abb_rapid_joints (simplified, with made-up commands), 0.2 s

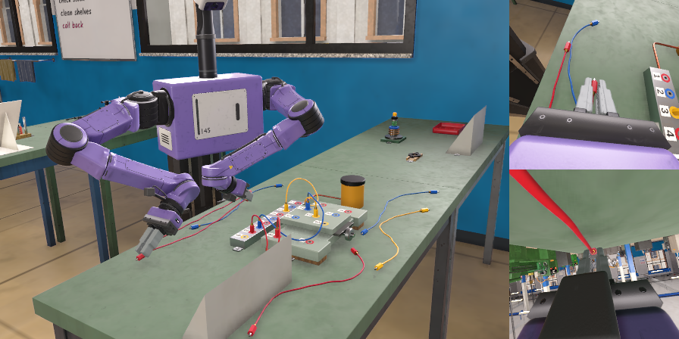R joints 78 66 58 134 -102 -141 23, 360 -374 41, 33 -74 -58, 92 39 3, 12. L joints 86 -8 58 106 -21 -122 88, 164 65 42, -33 74 -59, 91 41 0, 12. Torso joints 833. Base. Camera 1517 -715 605, -82 49 -29, 52 85 -3
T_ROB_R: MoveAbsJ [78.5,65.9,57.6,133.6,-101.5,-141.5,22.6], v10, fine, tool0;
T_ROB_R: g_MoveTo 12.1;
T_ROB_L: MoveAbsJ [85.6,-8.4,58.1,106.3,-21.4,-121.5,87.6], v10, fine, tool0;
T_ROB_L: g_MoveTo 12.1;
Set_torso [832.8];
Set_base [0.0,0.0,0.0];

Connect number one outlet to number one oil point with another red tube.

T_ROB_R: MoveAbsJ [82.9,66.1,62.2,137.6,-91.6,-140.3,22.8], v150, fine, tool0;
T_ROB_R: g_MoveTo 0.1;
T_ROB_L: MoveAbsJ [92.2,-0.5,64.6,116.7,-23.0,-120.1,88.3], v300, fine, tool0;
T_ROB_L: g_MoveTo 0.1;
Set_torso [831.2];
